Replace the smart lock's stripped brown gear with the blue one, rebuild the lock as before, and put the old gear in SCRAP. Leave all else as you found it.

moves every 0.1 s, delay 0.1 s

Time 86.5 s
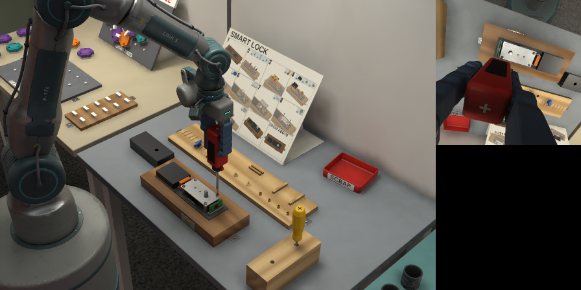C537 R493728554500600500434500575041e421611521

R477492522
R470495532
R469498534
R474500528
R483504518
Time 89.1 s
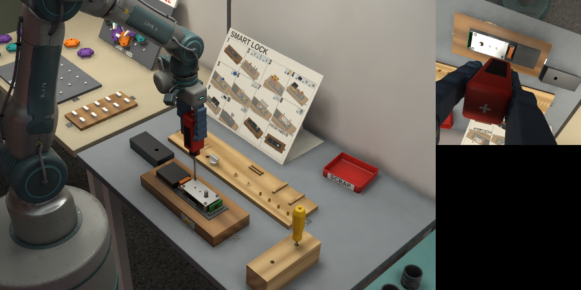C537 R477730572501600499434501575041e416610525

R499505499
hold
hold
hold
hold
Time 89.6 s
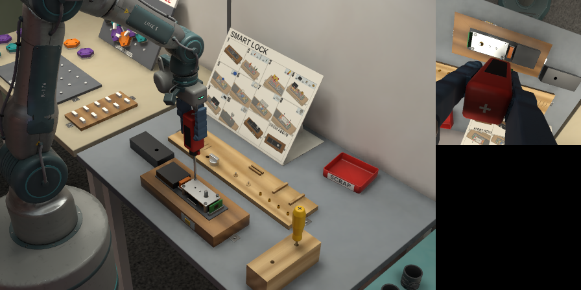C537 R477730572501600499434501575041e416610525

hold
hold
R499506498
hold
R499506499
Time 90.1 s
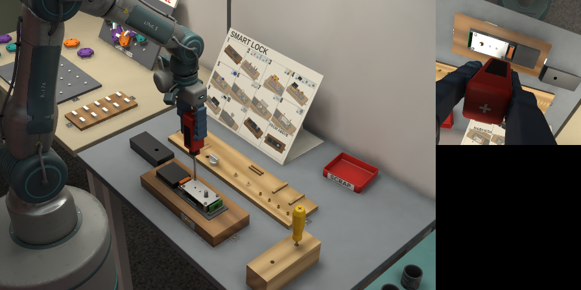C537 R477729572501600500434501575041e415610525

R498506499
hold
hold
hold
hold
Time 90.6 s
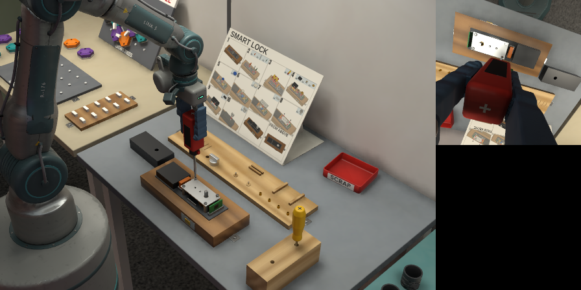C537 R477729572501600500434501575041e415610525

hold
hold
hold
hold
R499500499
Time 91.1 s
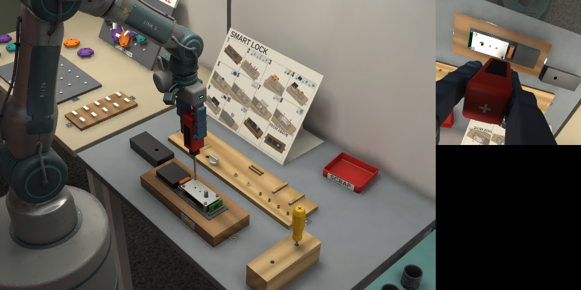C537 R477729572501600500434501575041e415610525

R499494498
R495490495
R490488492
R483492486
R479497482
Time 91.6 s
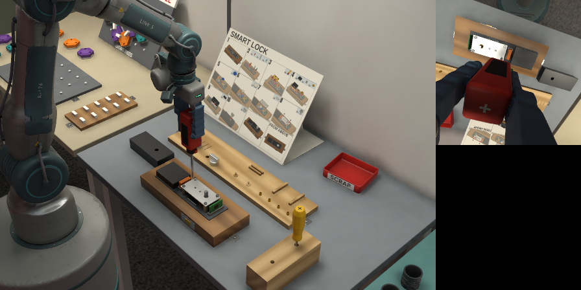C537 R475726569500600501434500575041e412609522

R484503485
R491507492
R497507498499500500500
R499505500
hold
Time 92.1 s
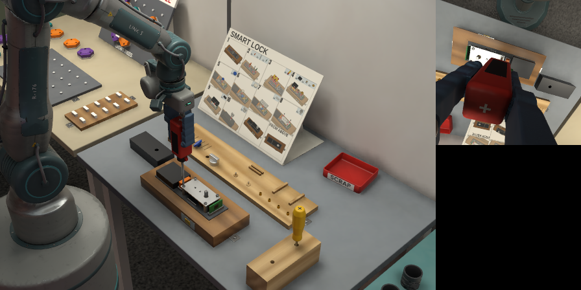C537 R470729564500600500434500575041e408608519

hold
hold
R499503500
R498507500
hold
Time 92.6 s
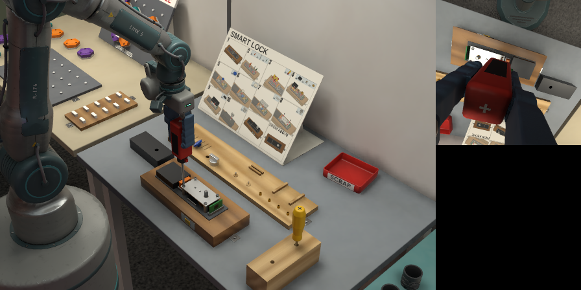C537 R470730565501600500434501575041e408608520

R499506499
hold
hold
hold
hold
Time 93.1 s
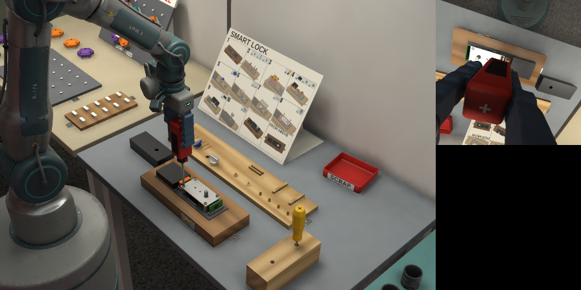C537 R469730565501600499434501575041e409608520

R499505499
hold
hold
hold
hold
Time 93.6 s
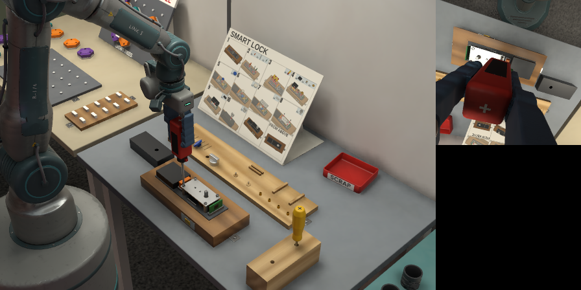C537 R469730565501600499434501575041e409608520

hold
hold
R499506498
hold
R499506498
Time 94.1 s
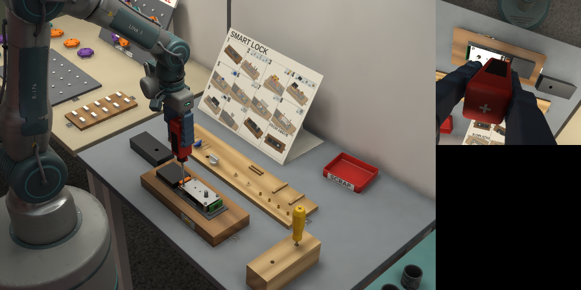C537 R469730565501600499434501575041e408608520

R499506499
R499506499
hold
hold
R499506498
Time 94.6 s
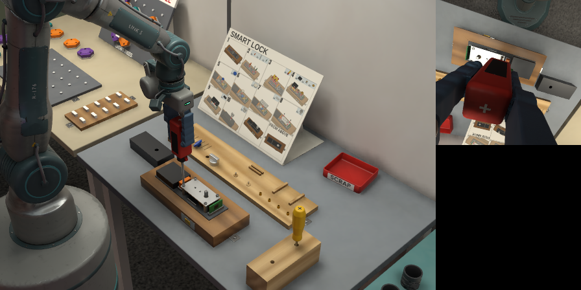C537 R469729565501600499434501575041e408608520

hold
R499506499
R499506499
hold
hold
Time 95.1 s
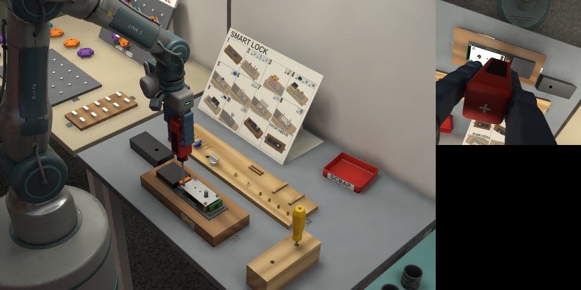C537 R469729565501600499434501575041e408608519

hold
hold
hold
hold
hold
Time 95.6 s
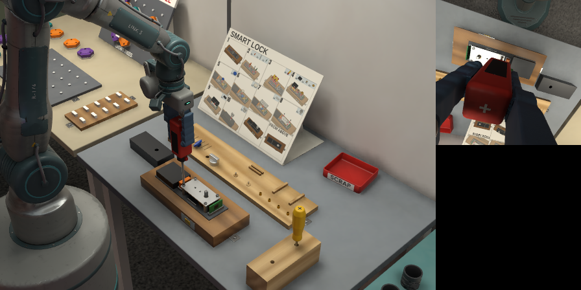C537 R469729565501600499434501575041e408608519

hold
R499505498
R499499499
R500493498
R503489494
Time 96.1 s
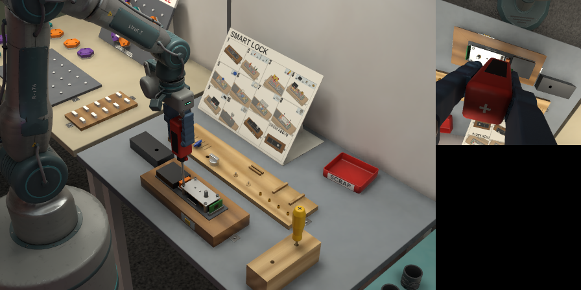C537 R470729565501600500434501575041e408608519

R508489487
R519493476
R528496467
R529499465
R525500470
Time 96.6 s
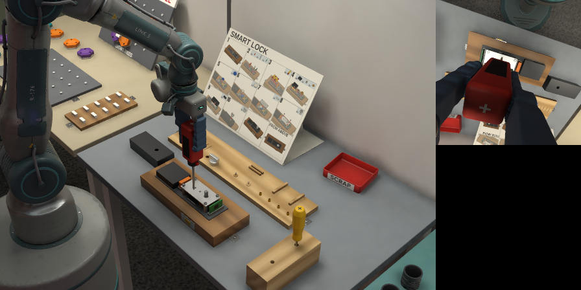C537 R479726554500600501434499575041e409608517

R515503481
R507506490
R501507497
R499504499
R498501500
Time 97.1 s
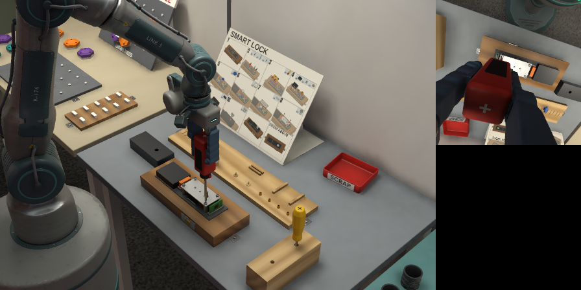C537 R485729547500600500434500575041e414609517

hold
hold
R499503499
R498507499
hold
R499507500
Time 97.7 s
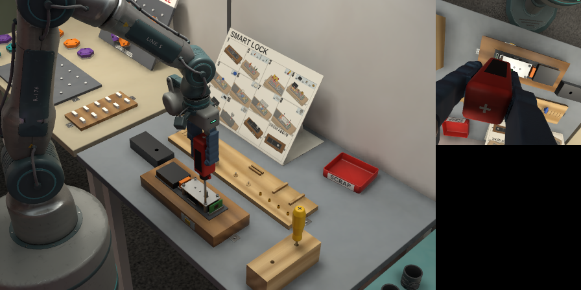C537 R485730547501600500434501575041e415609517

hold
R499506499
hold
hold
hold
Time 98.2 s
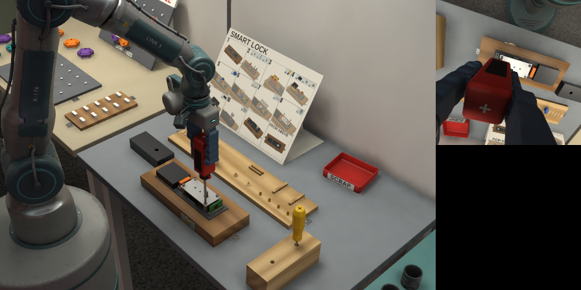C537 R485730547501600499434501575041e415609517

hold
R499506499
hold
hold
hold
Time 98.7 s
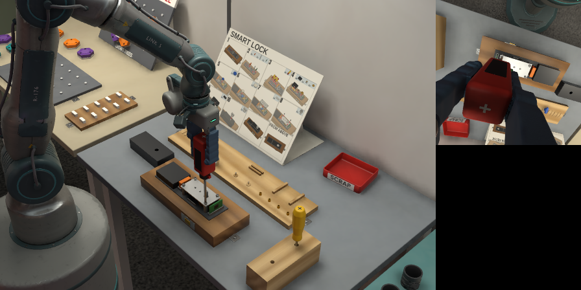C537 R485730547501600499434501575041e415609517

hold
hold
hold
R499506499
hold
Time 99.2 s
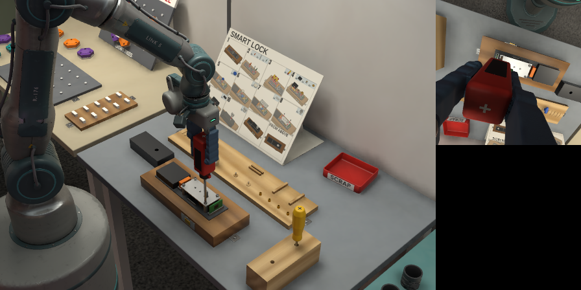C537 R485729547501600499434501575041e414609517

hold
hold
hold
hold
hold
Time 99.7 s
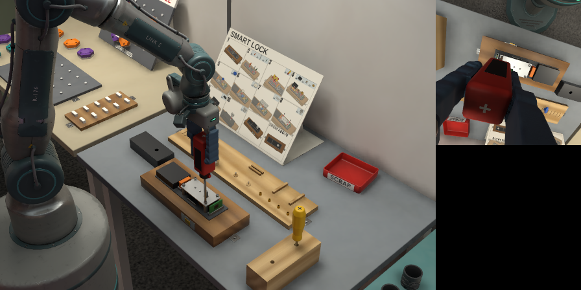C537 R485729547501600499434501575041e414609517

hold
R499507499
hold
hold
hold
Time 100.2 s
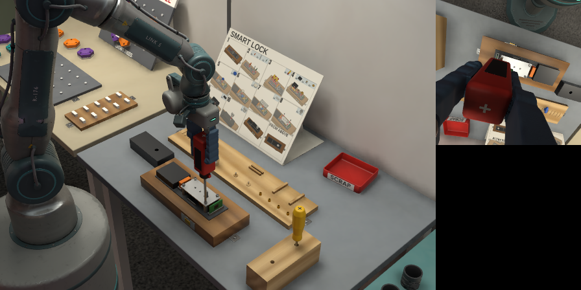C537 R485729547501600499434501575041e414609517

R499507499
hold
hold
hold
hold
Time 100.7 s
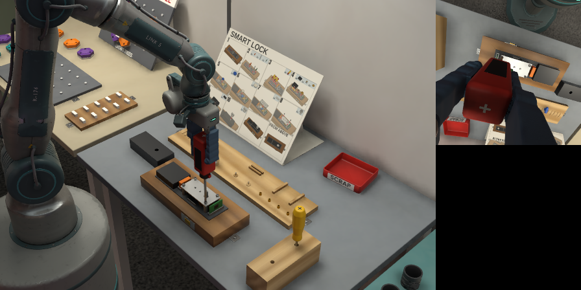C537 R485729547501600499434501575041e414609517

hold
hold
R499500499
R499492498
R501482496
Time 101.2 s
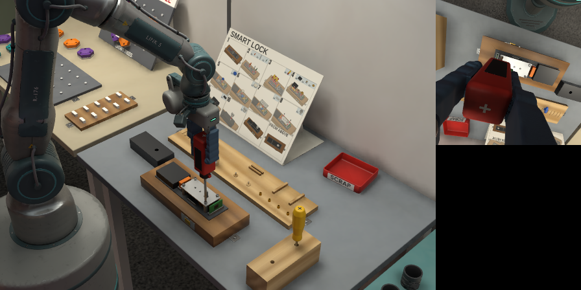C537 R485729547501600500434501575041e414609517

R504474492
R513479481
R524488469
R532495460
R534497457
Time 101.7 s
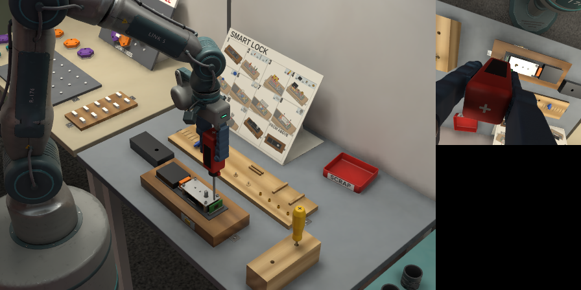C537 R493721537500600501434500575041e413608514

R534497456
R534497456
R534497456
R534497457
R534498457
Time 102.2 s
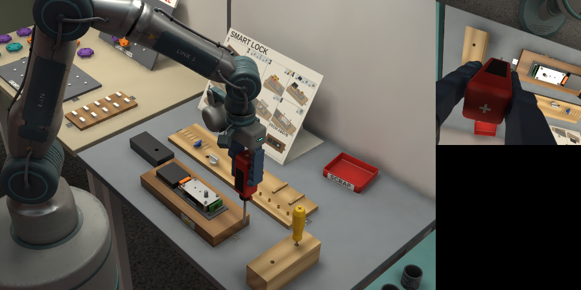C537 R512720514500600501434500575041e426612510

R532500459
R527505466
R519511475
R509515487
R502515496
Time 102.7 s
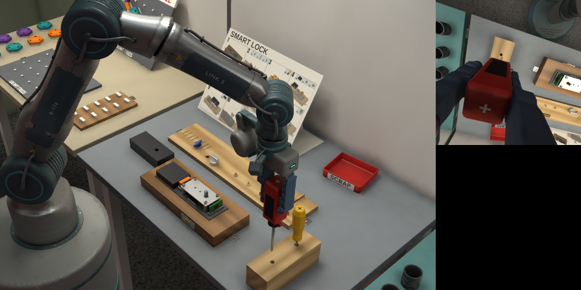C537 R526724496500600500434500575041e440618504

R498509501
R498502501
hold
hold
R498502499
R498507499
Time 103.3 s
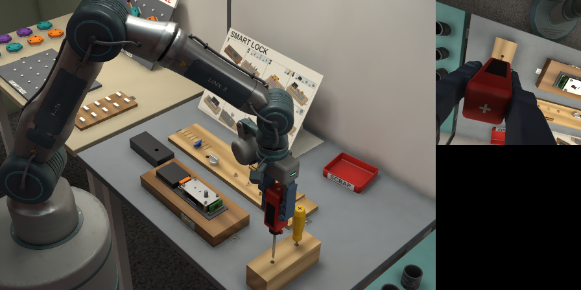C537 R527728496501600500434501575041e442619503

R498510499
R498509500
R498504500
hold
hold
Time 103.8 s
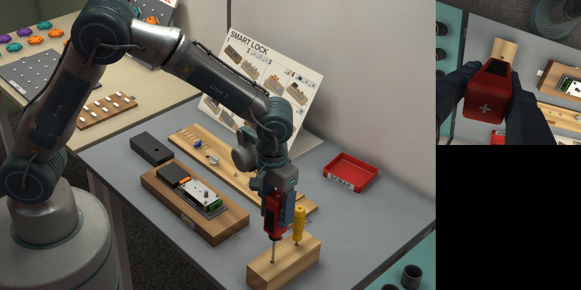C537 R526733495501600500434501575041e444620503

hold
R499507500
R499517500
R498525500
R498527500
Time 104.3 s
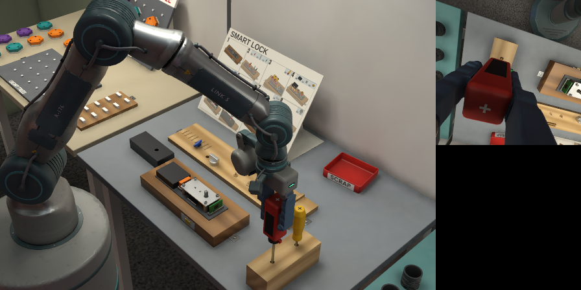C537 R526737496500600500434501575041e446621503

R498522500
R498513500
hold
R498499500
hold
